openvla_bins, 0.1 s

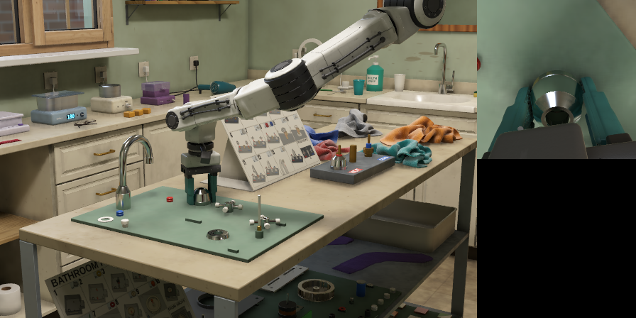R -99 105 1798, 0 97 23, 93 -9 37, 51. Base. Camera 529, 0 -97 -23

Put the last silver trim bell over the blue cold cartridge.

129 121 127 128 128 128 122 128 128 128
